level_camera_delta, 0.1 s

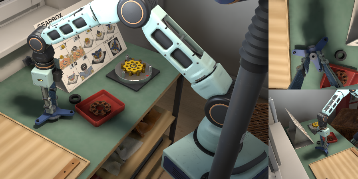R -274 844 928, 0 100 0, 23 0 97, 27. Base. Camera 903, 2 63 77, 100 -4 0

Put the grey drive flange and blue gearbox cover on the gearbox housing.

R502478501500500500473 B500500500
